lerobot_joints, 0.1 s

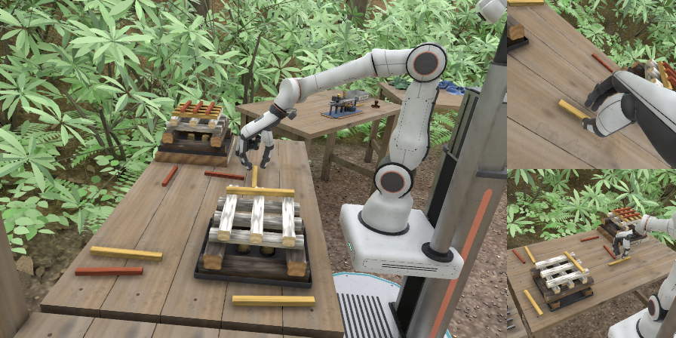R joints 25 -7 123 14 45 -57, 514 -125 69, -9 2 -100, 99 6 -8, 27, tips 21 42 177, 34 90 178, 9 90 178, -14 57 93, -31 55 84. Torso joints 339. Base. Camera 493 1058 600, 2 -91 -42, -100 -5 6
{"j1.pos": 24.9, "j2.pos": -7.4, "j3.pos": 123.4, "j4.pos": 14.4, "j5.pos": 44.8, "j6.pos": -56.6, "grip.pos": 20, "thumb_x.pos": 20.7, "thumb_y.pos": 42.0, "thumb_z.pos": 176.9, "index_x.pos": 33.5, "index_y.pos": 90.2, "index_z.pos": 178.0, "middle_x.pos": 9.0, "middle_y.pos": 90.3, "middle_z.pos": 177.5, "ring_x.pos": -14.2, "ring_y.pos": 57.4, "ring_z.pos": 93.4, "little_x.pos": -30.6, "little_y.pos": 55.4, "little_z.pos": 84.5, "t1.pos": 338.8, "forward.pos": 0.0, "left.pos": 0.0, "turn_left.pos": 0.0}

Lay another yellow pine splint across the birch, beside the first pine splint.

{"j1.pos": 25.0, "j2.pos": -6.8, "j3.pos": 124.1, "j4.pos": 13.8, "j5.pos": 42.1, "j6.pos": -54.2, "grip.pos": 20, "thumb_x.pos": 20.9, "thumb_y.pos": 41.5, "thumb_z.pos": 176.9, "index_x.pos": 33.5, "index_y.pos": 90.2, "index_z.pos": 178.0, "middle_x.pos": 9.0, "middle_y.pos": 90.4, "middle_z.pos": 177.5, "ring_x.pos": -14.2, "ring_y.pos": 57.4, "ring_z.pos": 93.5, "little_x.pos": -29.5, "little_y.pos": 55.5, "little_z.pos": 83.8, "t1.pos": 338.8, "forward.pos": 0.0, "left.pos": 0.0, "turn_left.pos": 0.0}
